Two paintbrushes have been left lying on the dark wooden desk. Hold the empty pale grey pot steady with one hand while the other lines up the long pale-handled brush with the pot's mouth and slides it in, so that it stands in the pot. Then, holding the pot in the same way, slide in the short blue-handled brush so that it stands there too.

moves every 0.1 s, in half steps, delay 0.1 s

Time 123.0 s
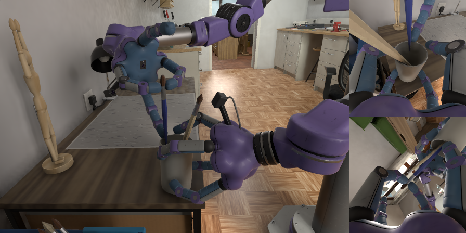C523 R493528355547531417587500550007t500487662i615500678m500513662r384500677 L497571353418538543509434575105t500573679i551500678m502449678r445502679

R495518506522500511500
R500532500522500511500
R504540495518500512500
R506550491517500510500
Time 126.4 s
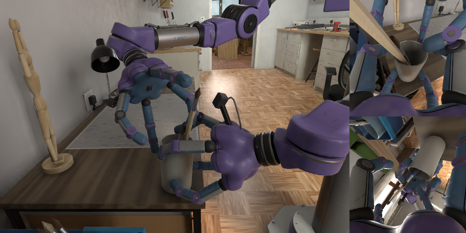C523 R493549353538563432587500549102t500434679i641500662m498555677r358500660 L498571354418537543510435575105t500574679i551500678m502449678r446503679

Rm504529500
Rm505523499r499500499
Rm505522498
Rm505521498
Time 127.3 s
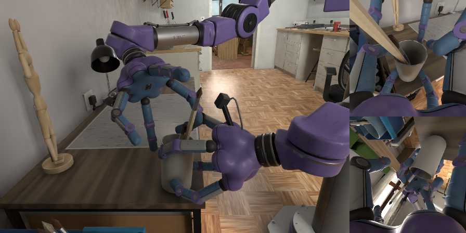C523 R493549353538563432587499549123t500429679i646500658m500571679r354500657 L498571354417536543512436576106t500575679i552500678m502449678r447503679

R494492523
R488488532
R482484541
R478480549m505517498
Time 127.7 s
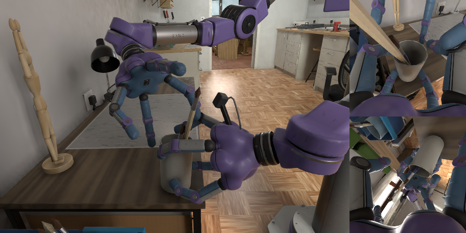C523 R491546356538563432588500548126t500429679i646500658m499574679r354500657 L497571354417537542510436576106t500575679i551499678m502449678r446503679

R478478546m503504500
R480478538m498487501
R484484530m496483502
R490488521m497487501
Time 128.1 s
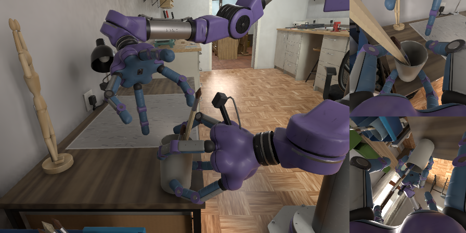C523 R486542365538563432587500549137t500429679i646500658m503585678r354500657 L497571353418537543509434575105t500573679i551500678m502449678r446502679

R493492512
Rm500497500
hold
hold
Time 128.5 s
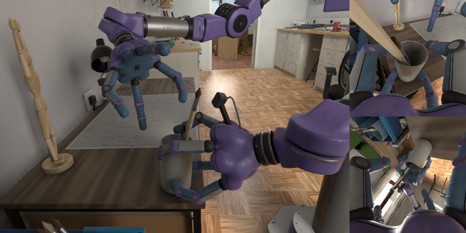C523 R485540368538563432587500549125t500428679i646500658m500573679r354500657 L497571353418537543509434575105t500573679i551500678m502449678r446502679

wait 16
R502502499501502502500 Li499500500m498502500r504498499
R502504496503504501500 Lt500502500i509500501m498492501r494498500
Lt500505500i523501501m498478501r481498500
Lt500506500i527501501m498473500r476499500
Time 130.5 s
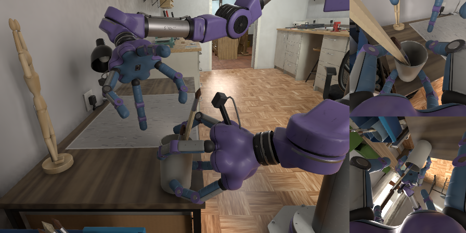C523 R485541368537564433588499548124t500428679i646500658m500572679r354500657 L497570353418537543509434575107t500573679i552499678m502447679r445501679

Li523501500
R500500500501502502500 Li511500499
R503506498506506501500 L505498497500502500500
R507510493510512500500 L510496493
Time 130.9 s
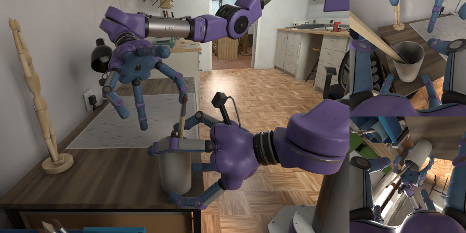C523 R485541368536564433588499547124t500428679i646500658m500572679r354500657 L497570353418537543509434575138t500579679i580500679m500422679r422500679

R511514488513518501500 L520494486501504502500
R515516487517522503500 L529494483501506502500i499500500
R520518486517526503500 L542490476501508502500
R521518485517528503500 L552490474500510500500
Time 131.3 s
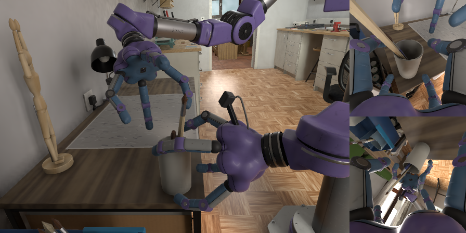C523 R487544366528571435593496536124t500428679i646500658m500572679r354500657 L501569351419537545512434574139t500579679i580500679m500421679r421500679

R524520489516530506500 L557490471499512498500
R524518489516530506500 L558486468499512498500
R527518489515528504500 L562480467499510496500
R525514490513524505500 L567476467498508494500
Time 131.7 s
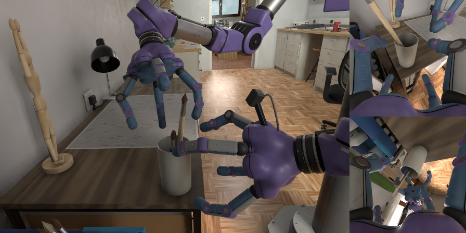C523 R491548364511579440599497514124t500428679i646500658m500572679r354500657 L513567345423538551516435574139t500579679i580500679m500421679r421500679

R523514494511522505500 L568468465493504490500
R519510496508518504500 L568464465490500485500
R513506498506512501500 L563464469489496483500
R509504499503508501500 L556468472490494485500
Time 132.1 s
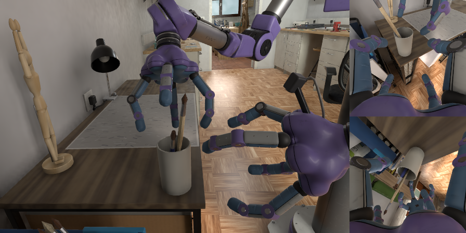C523 R495551363499584446600499497124t500428679i646500658m500572679r354500657 L527561338427546550513437577139t500579679i580500679m500421679r421500679

R504502499 L541476479494496487500
L524484486497498492500
L510494493498500497500
hold
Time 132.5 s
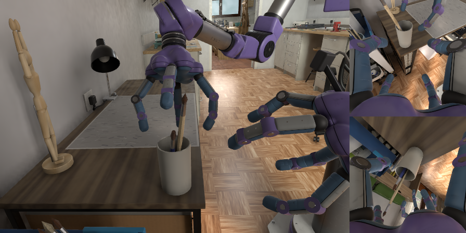C523 R497551362497585447600500493124t500428679i646500658m500572679r354500657 L537556333430555544504441581139t500579679i580500679m500421679r421500679

hold
hold
hold
R501506497501504502500
R500512493501510502500
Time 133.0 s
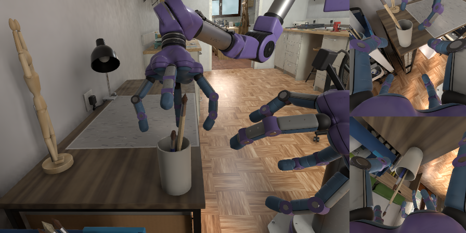C523 R497551362497585447600500493124t500428679i646500658m500572679r354500657 L537556333430556544504441581139t500579679i580500679m500421679r421500679

R501522487502516499500
R500528483500520500500
R500534478500520500500
R499536477500518500500
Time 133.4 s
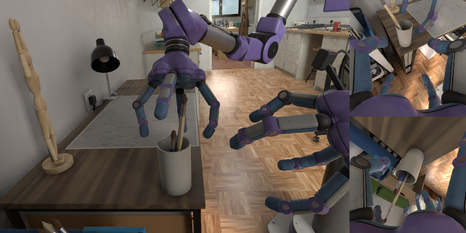C523 R496556360491585448599500483124t500428679i646500658m500572679r354500657 L537556333430556544504441581139t500579679i580500679m500421679r421500679

R496534481500514500500
R497528485499508503500
R498518489499504503500
R499512491
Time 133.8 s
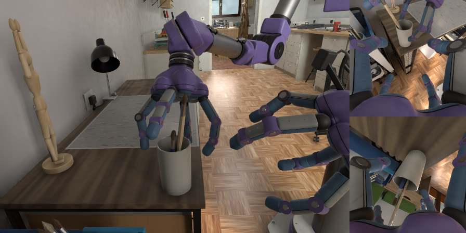C523 R496563356486585449596500473124t500428679i646500658m500572679r354500657 L537556333430556544504442581139t500579679i580500679m500421679r421500679

hold
hold
hold
Rt500505500m500495500
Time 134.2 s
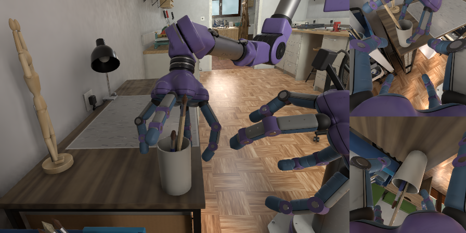C523 R495564355485585449596500473124t500428679i646500658m500572679r354500657 L537556333430556544505441581139t500579679i580500679m500421679r421500679

hold
Rt500505500m500495500
Rt500505500m500495500
Rt500505500m500495500
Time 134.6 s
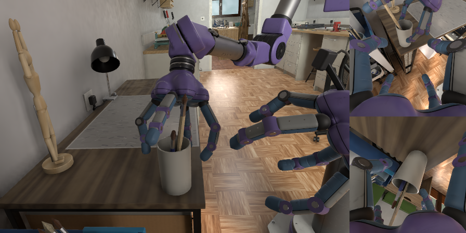C523 R495564355485585449596500473114t500434679i646500658m500567679r354500657 L537556333430556544505441581139t500579679i580500679m500421679r421500679

Rt500505500m500495500
Rt500505500m500495500
Rt500506500m500494500
Rt500506500m500494500
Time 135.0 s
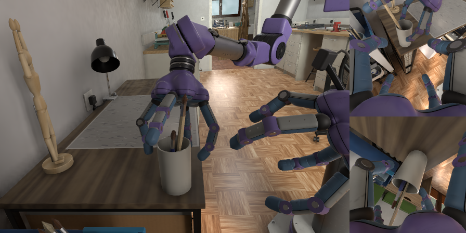C523 R495564355485585449596500473101t500440679i646500658m500561679r354500657 L537556333430556544505441581139t500579679i580500679m500421679r421500679

Rt500506500m500494500
Rt500506500m500494500
Rt500506500m500494500
Rt500506500m500494500
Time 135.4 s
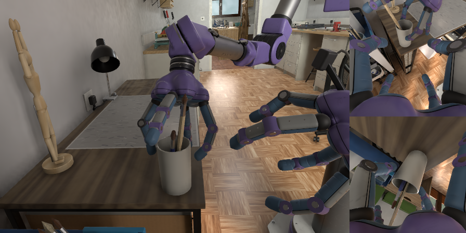C523 R495564355485585449596500473086t500448679i646500658m500554679r354500657 L537556333430556544505441581139t500579679i580500679m500421679r421500679

Rt500506499m500494500
Rt500506496m500494499
Rt500505495m500494497
Rt500505493m500494495
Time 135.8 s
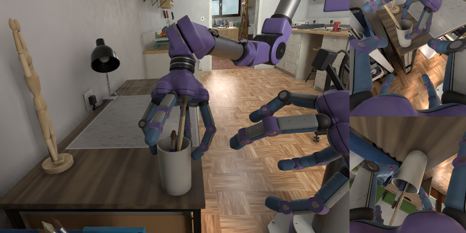C523 R495564355485585449596500473071t500456677i646500658m500547679r354500657 L537556333430556544505441581139t500579679i580500679m500421679r421500679

Rm500494493
Rt500503500m500494499r501500501
Rt500507501i496500503m499488499r504500504
Rt500511498i492500507m499483497r507500506
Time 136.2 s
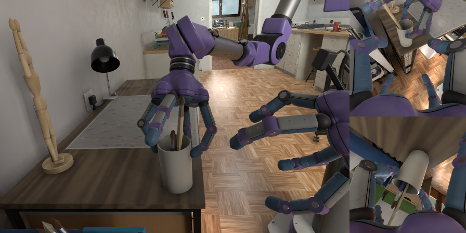C523 R495564355485585449596500473067t500457674i645500658m501544676r355500658 L537556333430556544505441581139t500579679i580500679m500421679r421500679

Ri492500506r508500506
Rt500511495i492500506m500483493r508500506
Ri492500506r508500506
Ri492500505r508500505
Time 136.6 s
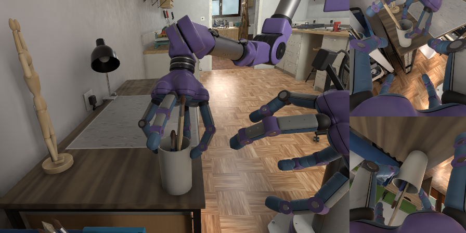C523 R495564355485585449596500473065t500459674i635500666m500544677r364500665 L537556333430556544505441581139t500579679i580500679m500421679r421500679

Ri492500505r508500505
Ri492500505r508500505
Ri492500505r508500505
R498494501i493500504r509500505
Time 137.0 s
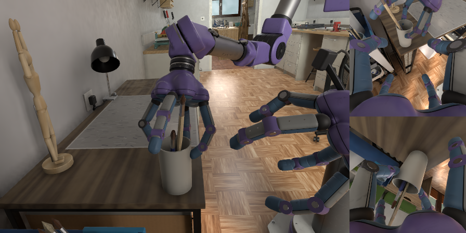C523 R495564355485585449596500473065t500459674i626500672m500544677r374500672 L537556333430556544505441581139t500579679i580500679m500421679r421500679

R496488501i496500502r509500504
R487482499
R479478497i498500501r504500502
R464476498
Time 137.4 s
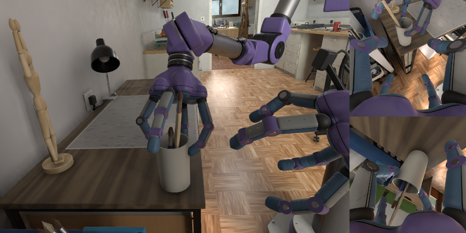C523 R494562355485585449596500473065t500459674i620500675m500544677r383500676 L537556333430556544505441581139t500579679i580500679m500421679r421500679

R453480498
R446490498
R448504499
R457514500
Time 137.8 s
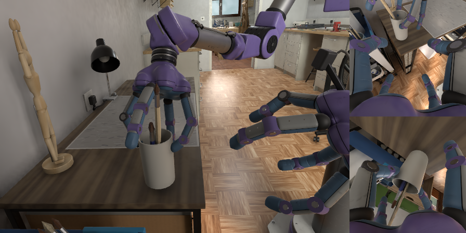C523 R484559354486585449596500473065t500459674i619500676m500544677r385500677 L537556333430556544504442581139t500579679i580500679m500421679r421500679

R470520501
R484520501
R494518502
R500512500
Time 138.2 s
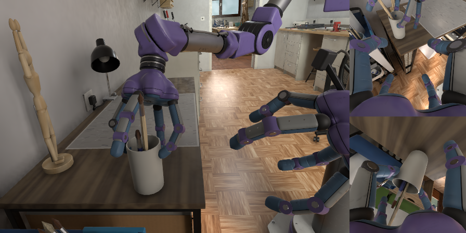C523 R478563354486585449596500473065t500459674i619500676m500544677r385500677 L537556333430556544504441581139t500579679i580500679m500421679r421500679

R500508500
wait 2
Rt500508497i499500500m500487495
Rt500503499m500495499
Rt500499502i501500500m500501502
Rt500497504i501500500m500503502
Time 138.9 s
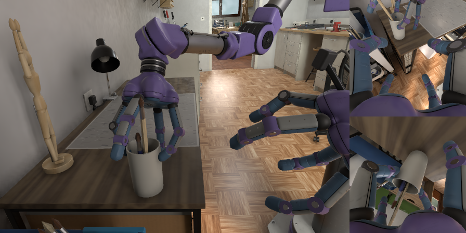C523 R478564354485585449596500473066t500458675i618500676m500544677r385500677 L537556333430556544505441581139t500579679i580500679m500421679r421500679

Rt500495503m500504501
Rt500482502i513500492m500517500r485500492
Rt500481501i515500491m500517500r483500491
Ri516500490r483500490
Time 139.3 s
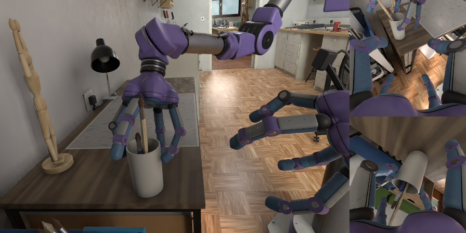C523 R478564354485585449596500473090t500446679i625500673m500555679r377500674 L537556333430556544505441581139t500579679i580500679m500421679r421500679

Ri514500490r484500489
Ri510500492r486500490
Rr490500492
Ri505500496
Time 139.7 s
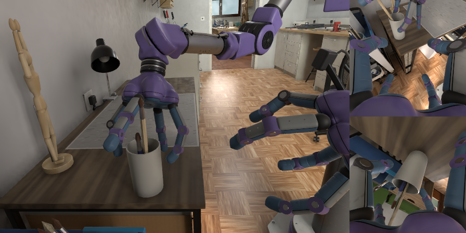C523 R478564354485585449596500473107t500437679i642500662m500563679r357500660 L537556333430556544505441581139t500579679i580500679m500421679r421500679

Ri505500496r498500498
R501496502r497500497
R502492506
R503480512
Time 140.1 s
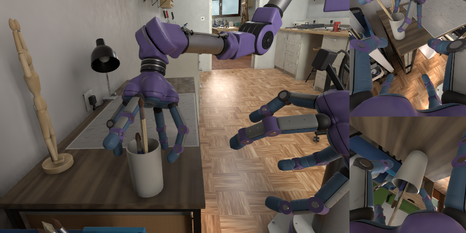C523 R478564354485585449596500473107t500437679i645500659m500564679r357500660 L537556333430556544505441581139t500579679i580500679m500421679r421500679

R505468518r496500496
R505456528497500499500
R507452539
R509448552491500501500
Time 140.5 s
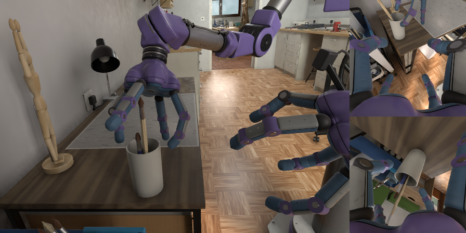C523 R479556359485584448596500472107t500437679i644500659m500564679r357500660 L537556333430556544505441581139t500579679i580500679m500421679r421500679

R512448564488502503500
R517450578483500504500
R521450580479500505500
R523454574479498505500
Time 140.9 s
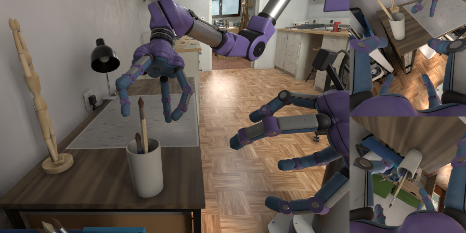C523 R482545373481578441596501471107t500437679i644500659m500564679r357500660 L537556333430556545505441581139t500579679i580500679m500421679r421500679

R524460561481496504500
R519472543487496502500 L500500500
R514482527491498501500
R506490513
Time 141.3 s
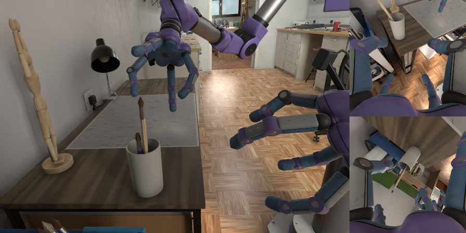C523 R487538384480571432596501472107t500437679i644500659m500564679r357500660 L537556333430556544505441581139t500579679i580500679m500421679r421500679

hold
R498500501499498498500
hold
hold
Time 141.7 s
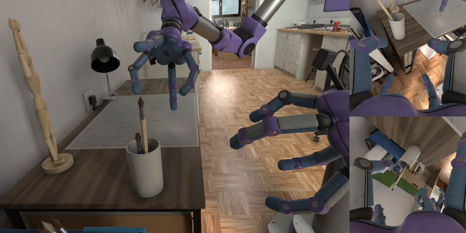C523 R487537385480569431596500473107t500437679i644500659m500564679r357500660 L537556333430556544505441581139t500579679i580500679m500421679r421500679

hold
hold
hold
hold
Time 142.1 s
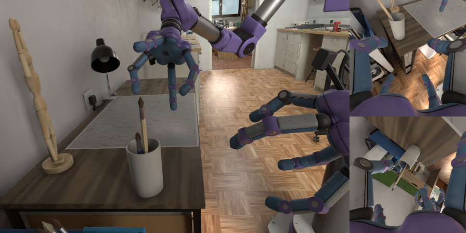C523 R487537385481569431596500473107t500437679i644500659m500564679r357500660 L537556333430556544505441581139t500579679i580500679m500421679r421500679

hold
hold
hold
hold
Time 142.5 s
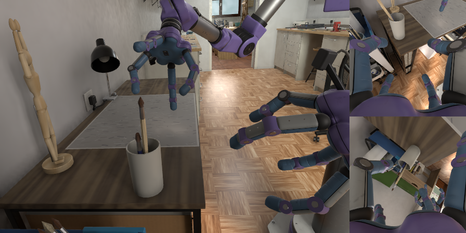C523 R487537385481569431596500473107t500437679i644500659m500564679r357500660 L537556333430556544505441581139t500579679i580500679m500421679r421500679

done
